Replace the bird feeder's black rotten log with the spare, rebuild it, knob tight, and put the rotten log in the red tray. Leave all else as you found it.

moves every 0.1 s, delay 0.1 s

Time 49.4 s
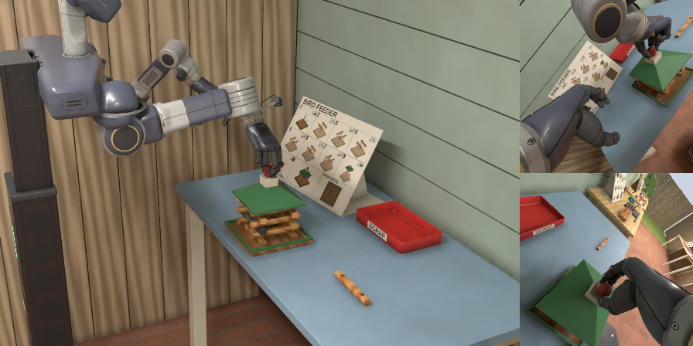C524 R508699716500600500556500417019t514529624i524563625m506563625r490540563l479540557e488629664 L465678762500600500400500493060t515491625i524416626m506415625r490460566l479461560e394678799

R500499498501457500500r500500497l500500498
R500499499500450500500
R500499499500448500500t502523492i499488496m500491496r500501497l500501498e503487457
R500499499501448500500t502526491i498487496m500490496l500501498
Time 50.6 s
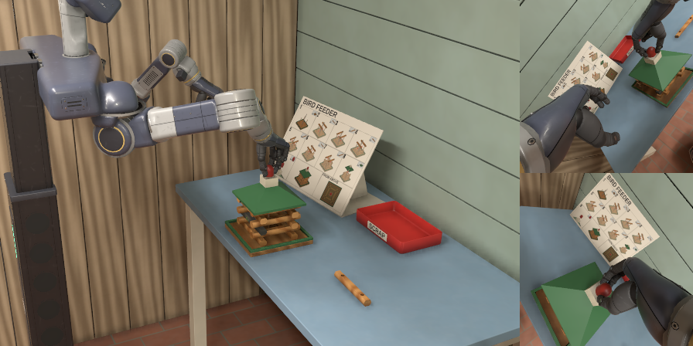C524 R508699716500600499549501587019t515529624i523563626m505562625r490543556l478541551e488625617 L465678762500600500400500493060t515491625i524416626m506415625r490460566l479461560e394678799

R500499500501467500500t500522493i499488496m501492497
R499499500500466500500t500524492i499487496m500490496
R499499500500464501500t500526490i498486495
R499499501500458501500t501525491m499489495
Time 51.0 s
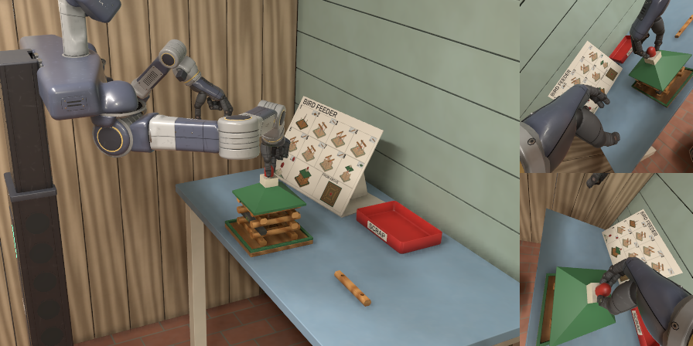C524 R508699716501600500508500600019t515529624i524563626m506562625r490543556l478541551e489638615 L465678762500600500400500493060t515491625i524416626m506415625r490460566l479461560e394678799

R499499500500452500500e509522535
R498499500500449500500
R498499500499449500500e508503554
R498499500499452501500
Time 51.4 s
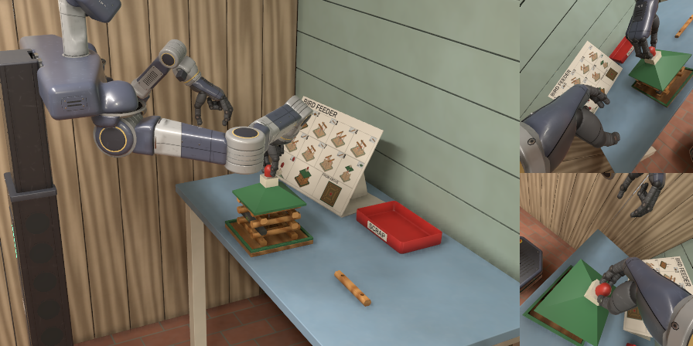C524 R508699716501600500443500582018t515529624i524563626m506562625r490543556l478541551e492648627 L465678762500600500400500493060t515491625i524416626m506415625r490460566l479461560e394678799

R498499500499459501500
R498499500499475501500
R498499499499490500500
hold
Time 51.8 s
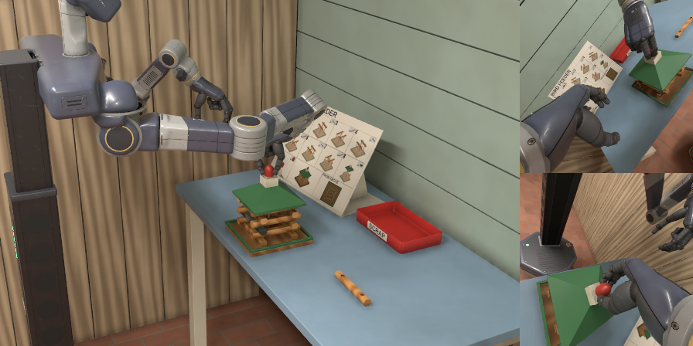C524 R508699716500600500408500538018t515529624i524563626m506562625r490543556l478541551e493648646 L465678762500600500400500493060t515491625i524416626m506415625r490460566l479461560e394678799

hold
R498499499
hold
R497499499
Rt501522492i498487495m500491496
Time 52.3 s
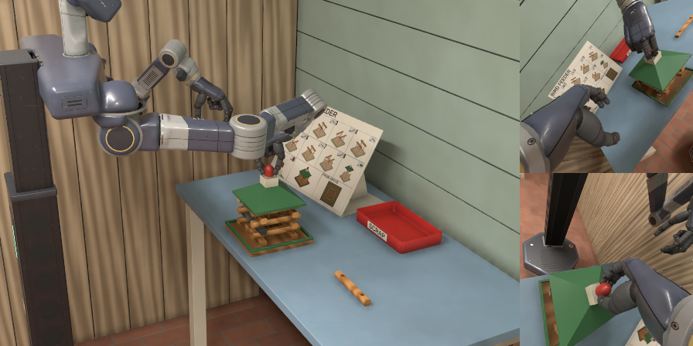C524 R508699716500600500407500536018t514529624i524563626m506562625r490543556l478541551e493648647 L465678762500600500400500493060t515491625i524416626m506415625r490460566l479461560e394678799

Rt501519494i498489496m500493497
Rt501518495i498490497m500494498
hold
Rt501516496i499492498m500495498
Rt501506498i500497499m500498499
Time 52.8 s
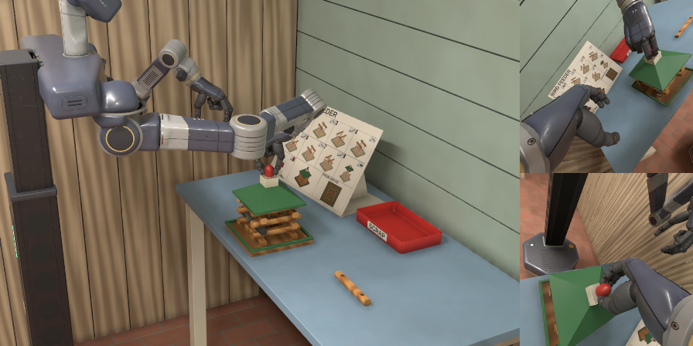C524 R508699716500600500407500536021t514527624i524563625m506562625r490543556l478541551e493648647 L465678762500600500400500493060t515491625i524416626m506415625r490460566l479461560e394678799

Rt500499500i500501500m500501500
Rt500498500i500502500m500502500
Rt500498500i500503500m500503500
Rt500497500i500504500m500504500
Rt501496500i500506500m500507500r500499502l501498502
Rr500498506l500498505
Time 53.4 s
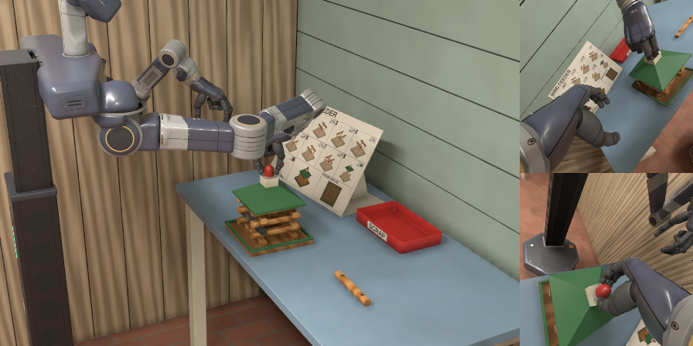C524 R508699716500600500407500536029t513523625i524568625m506567625r490543556l478541551e493648647 L465678762500600500400500493060t515491625i524416626m506415625r490460566l479461560e394678799

Rt501499500r500499505l501498505
R499500499t501500500r500499503l500499503
Rr500498503l500500502
Rr500498503l500500502
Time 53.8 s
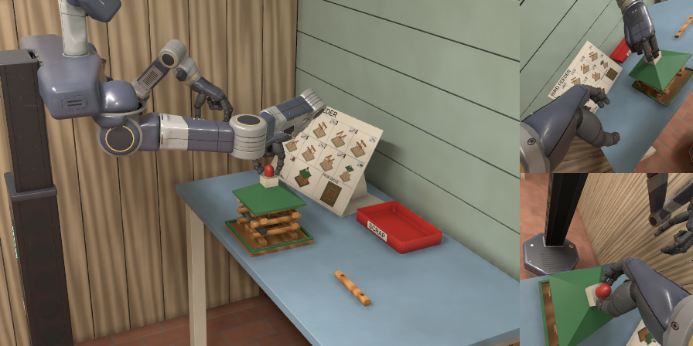C524 R508699716500600500407500536034t515522625i524570625m506571625r490540562l478539556e493648647 L465678762500600500400500493060t515491625i524416626m506415625r490460566l479461560e394678799

R499499499500502500500r500499503
R499499499500515500500l501500502e501499484
R500499499500531500500r500501502
R500499498501542500500e498501452
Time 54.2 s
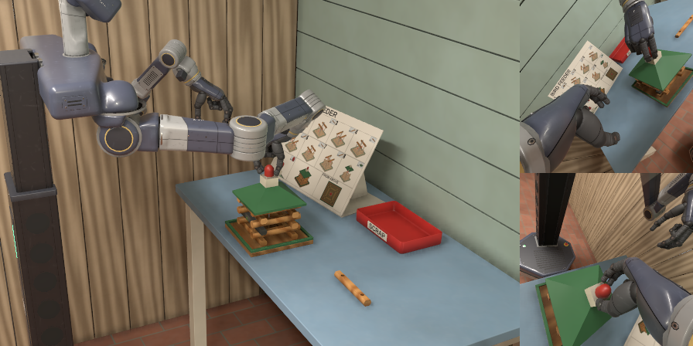C524 R508699716500600499414501550034t515522625i524571625m506571625r490539565l479539558e493647644 L465679762500600500400500493060t515491625i524416626m506415625r490460566l479461560e394678799

R500499498501549500500l500500501
R499499498500551500500
R499499499501550500500e492484462
R499499500501545499500e493469474
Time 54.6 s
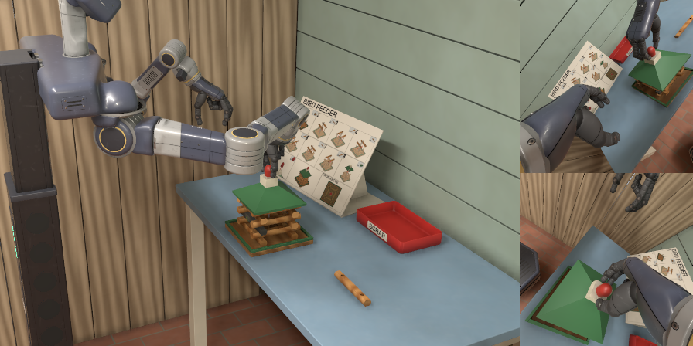C524 R508699715500600499469501595034t515522625i524571625m506571625r490540566l479539560e491647623 L465678762500600500400500493060t515491625i524416626m506415625r490460566l479461560e394678799

R499499499501539499500e494462486
R499499499501535500500
R499499499501533500500
R498499499500531500500e497467512
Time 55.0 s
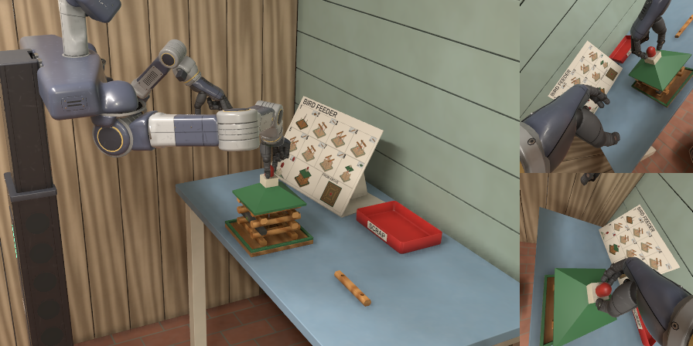C524 R508699715500600500532500595034t515522625i524571625m506571625r490540566l479539560e488627616 L465678762500600500400500493060t515491625i524416626m506415625r490460566l479461560e394678799

R498499499500530501500e500486511
R498500500500532501500e504502512
R499500500500535500500
R500499499500538499500
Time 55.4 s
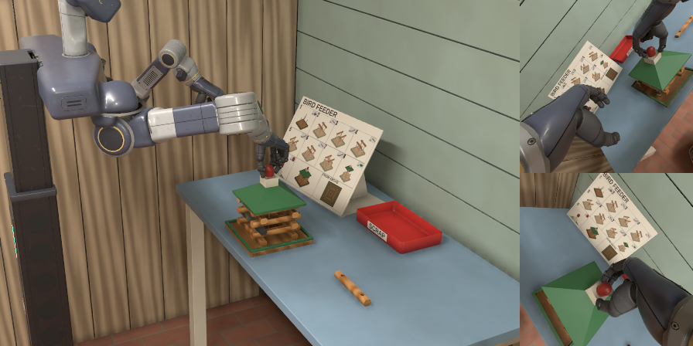C524 R508699715499600500572501569034t515522625i524571625m506571625r490540566l479539560e488624621 L465678762500600500400500493060t515491625i524416626m506415625r490460566l479461560e394678799

R500499499500543499500e506496535
R499499500500548500500
R499499500500552500500e504501552
R498500499499553500500
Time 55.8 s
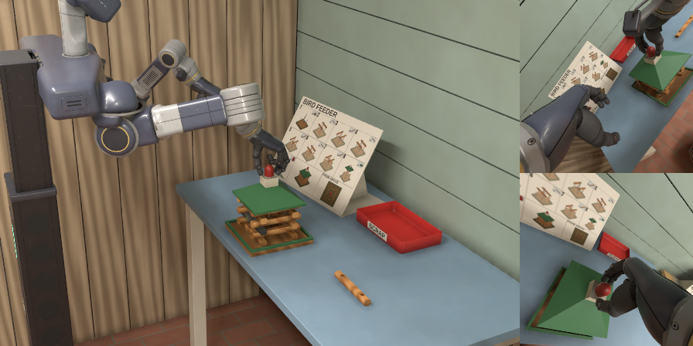C524 R508699715500600501599500516034t515522625i524571625m506571625r490540566l479539560e490623633 L465678762500600500400500493060t515491625i524416626m506415625r490460566l479461560e394678799

R498499499499553500500e499510551
R498500499499553501500
R498500499499549501500
R497501499499543501500e493508534
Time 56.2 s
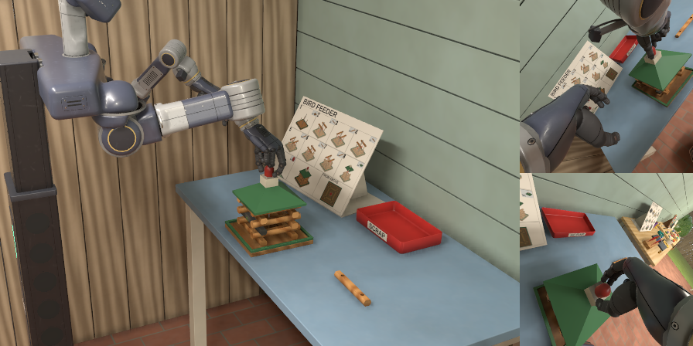C524 R508699715500600501581500441034t515522625i524571625m506571625r490540566l479539560e490627654 L465678762500600500400500493060t515491625i524416626m506415625r490460566l479461560e394678799

R497500499499530500500e492497525
R498499499500513500500
hold
R500500498500500500500
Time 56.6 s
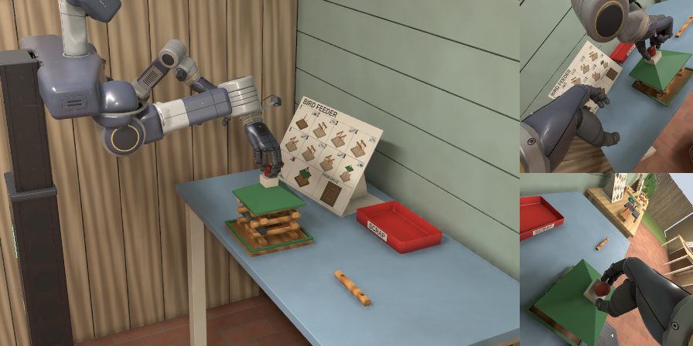C524 R507699715500600500555500417034t515522625i524571625m506571625r490540566l479539560e488628664 L464678762500600500400500493060t515491625i524416626m506415625r490460566l479461560e394678799

hold
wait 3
R500499499
hold
hold
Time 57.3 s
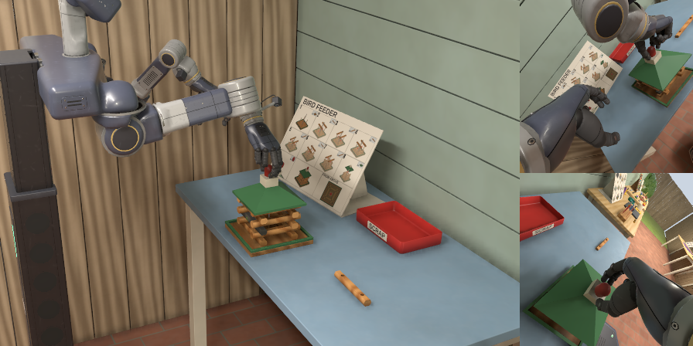C524 R508699715500600500555500417034t515522625i524571625m506571625r490540566l479539560e488628664 L465678762500600500400500493060t515491625i524416626m506415625r490460566l479461560e394678799

Rt500502500i500499500m501499500
R501499499t500506500i500495500m501495500
R502499500
Rt500506500i500495500m500495500
Rt500501500i500494500m500495500
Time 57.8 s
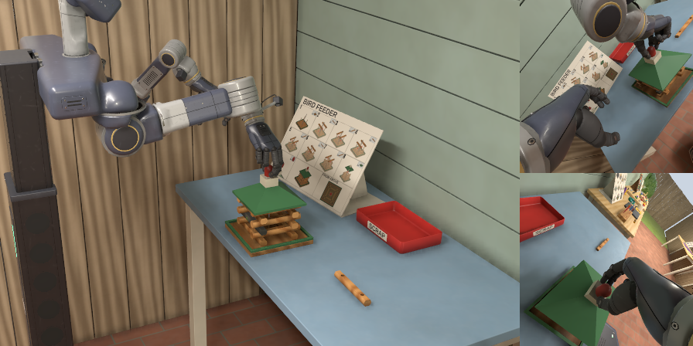C524 R508699716500600500555500417024t514527625i524566626m507566625r490540566l479539560e488628664 L465678762500600500400500493060t515491625i524416626m506415625r490460566l479461560e394678799

Rm500495500
Rt501503499i500499499m500499499
Rt502513497i499496498m499496498r500500499l500500499
Rt503523493i498492497m499493496r500500497l501500497
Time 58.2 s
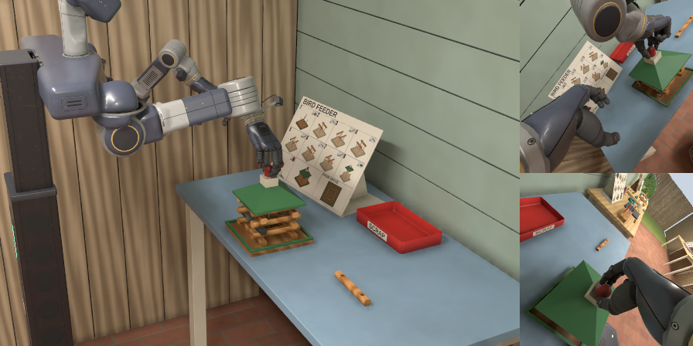C524 R509699716500600500555500417023t515526625i524563625m507564625r490540566l479539560e488628664 L465678762500600500400500493060t515491625i524416626m506415625r490460566l479461560e394678799

Rt503528490i498488496m499489495
R500499499501497500500t503526491r500500497
R500499498501484500500i498487496r500500497l501500497
R500499498500468500500m500489496e503487481
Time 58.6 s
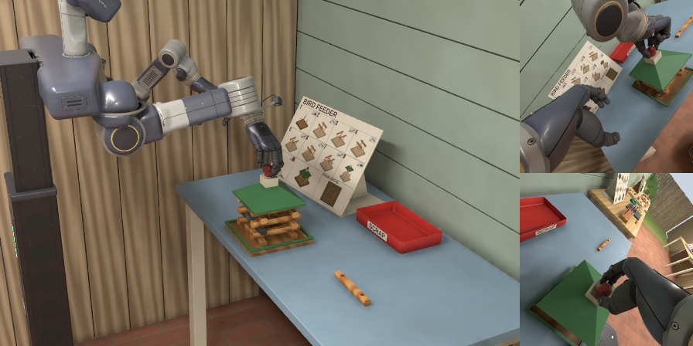C524 R508699716500600500559500420019t514530624i524563625m505564625r490540562l479539557e488628664 L465678762500600500400500493060t515491625i524416626m506415625r490460566l479461560e394678799

R500499499500457499500r500500497
R500499499500451499500r500500497l500500498e504485462
R501499499500448500500e502485457
R501499499500448500500
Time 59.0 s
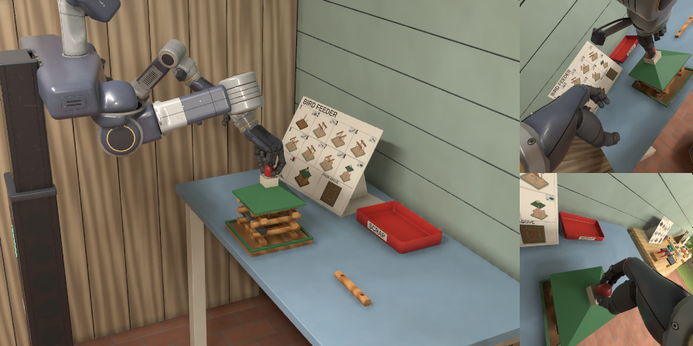C524 R508699716500600500599500484019t515529624i524562625m505563625r491540559l479539553e489621647 L464678762500600500400500493060t515491625i524416626m506415625r490460566l479461560e394678799

R500499499501448500500r499501498l500501499e499495450
R500499499501448500500
R500499499501453500500e495502458
R500499500500459500500t501526491r500502499l500501499
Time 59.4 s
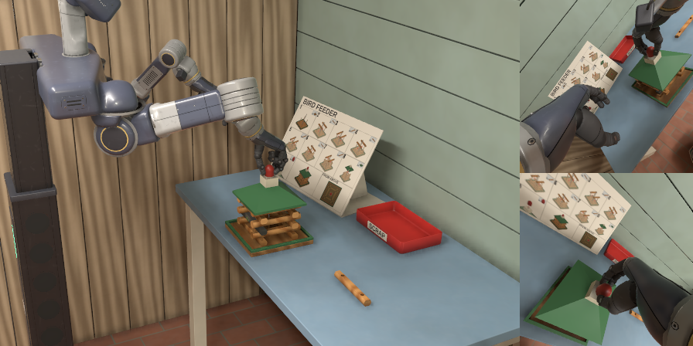C524 R508699716500600500587500549019t516529624i524563625m506563625r490540557l479540552e489619631 L465678762500600500400500493060t515491625i524416626m506415625r490460566l479461560e394678799

R500499500500462500500
R500499500501465500500
R500499500501468500500
R500499500501468500500t500525491r500501499l500501499
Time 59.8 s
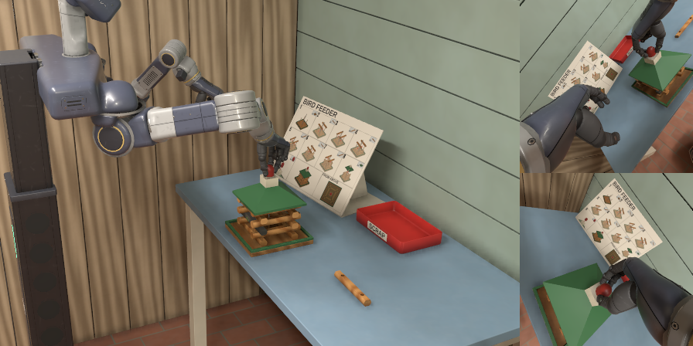C524 R508699716501600499548500588018t516530624i524563625m506563625r490542556l478541551e488623619 L465678762500600500400500493060t515491625i524416626m506415625r490460566l479461560e394678799

R500499501501467501500
R500499501501466501500
R500499500500464501500
R500499501500459500500
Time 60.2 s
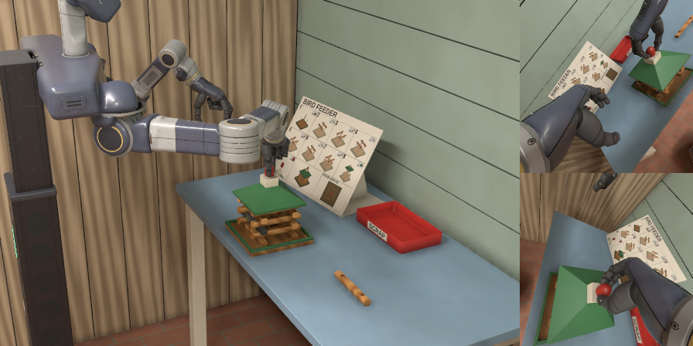C524 R508699716501600500492500600018t516530624i524563625m506563625r490543556l478542550e489642616 L465678762500600500400500493060t515491625i524416626m506415625r490460566l479461560e394678799

R499499501500453500500t499525491e508520533
R499499500500449501500
R498499500500448501500
R498499501500453501500e504499555
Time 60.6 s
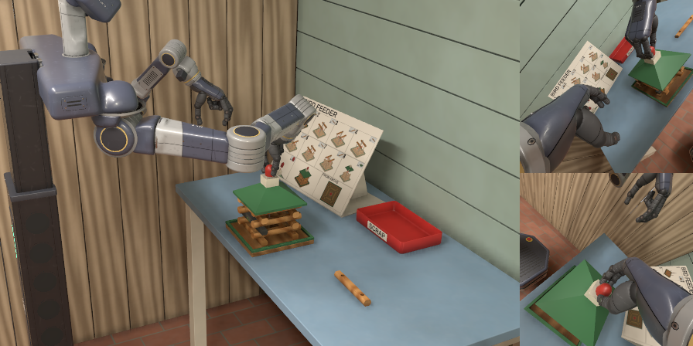C524 R509699716501600501434500575018t515530624i524563625m506563625r490543556l478542550e492648628 L465678762500600500400500493060t515491625i524416626m506415625r490460566l479461560e394678799

R498499501499460501500
R497499501499475500500
R497499500499490500500
hold
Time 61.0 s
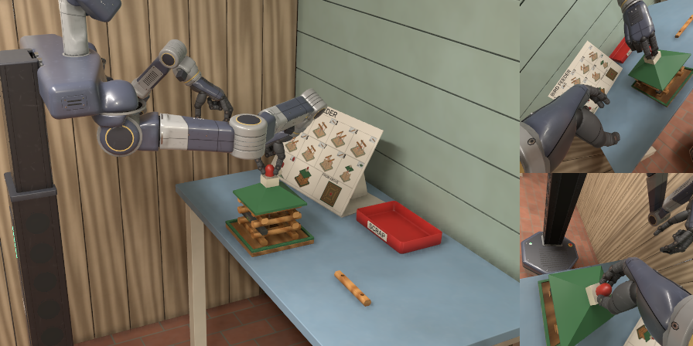C524 R509699716501600501407501536018t515530624i524563625m506563625r490543556l478542550e493647646 L465678762500600500400500493060t515491625i524416626m506415625r490460566l479461560e394678799

hold
Rt499520493i498490496m500492496
Rt500508498i499496499m500497499
Rt500499500i500501500m500501500
Rt500498500i500502500m500502500
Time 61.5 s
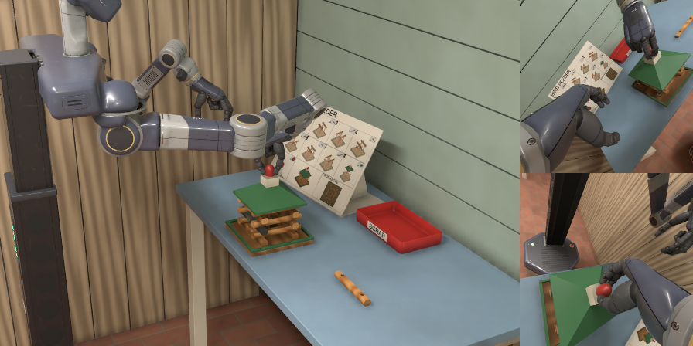C524 R508699716500600500406500535021t515528625i524563625m505563625r490543556l478542550e493647647 L465678762500600500400500493060t515491625i524416626m506415625r490460566l479461560e394678799

R498500500t500498500i500504500m500504500
R499500500t500497500i500504500m500505500
Rt500496499i500506500m500505500r500499502l500499501
Rm501504500r500498506l501498505
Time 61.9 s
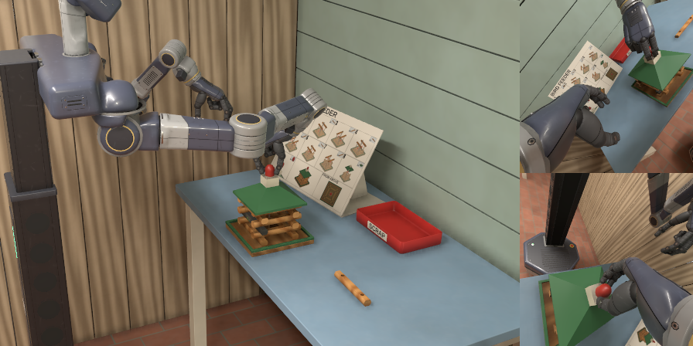C524 R508699716500600500406500535028t515525625i524567625m505568625r490543556l478542550e492647647 L465678762500600500400500493060t515491625i524416626m506415625r490460566l479461560e394678799

Rt500498500r500499505l500498504
Rr500499507l501498506
hold
Rr500499504l501500504
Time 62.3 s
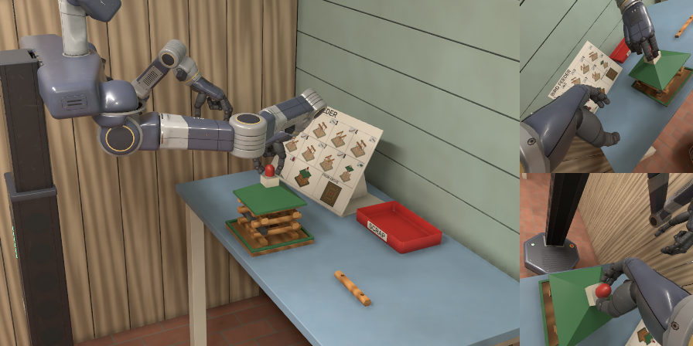C524 R508699716500600500406500535034t514522624i524571625m506571625r490541564l479539557e492647647 L465678762500600500400500493060t515491625i524416626m506415625r490460566l479461560e394678799

R499499499500502500500l500500502
R499499499500515500500r500500501e501501484
R499499499501531500500
R499499498501543500500e499502452
